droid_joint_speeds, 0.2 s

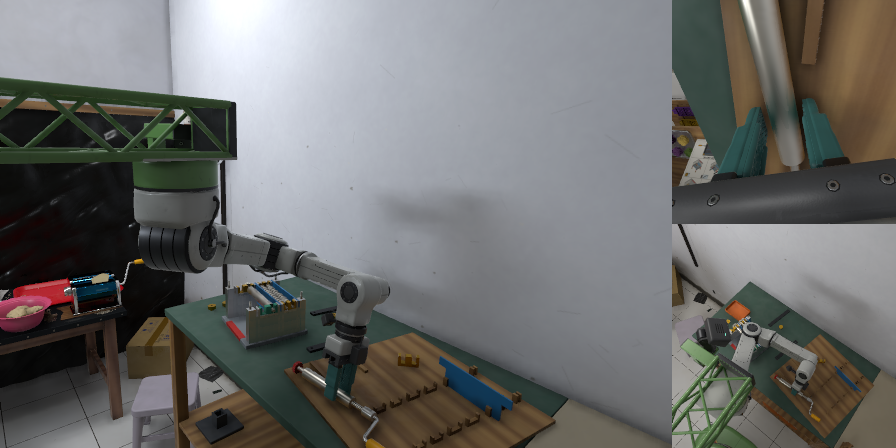R joints -32 73 102 116 -83 -88 6, 589 -174 26, -24 0 -97, 97 -3 -24, 35. Torso joints 353. Base. Camera -2 -701 569, 72 67 -21, 69 -73 4

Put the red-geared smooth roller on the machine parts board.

[-0.01, 0.13, -0.20, 0.13, -0.20, -0.13, -0.08, 0.62, 0.000, 0.000, 0.000, 0.00]
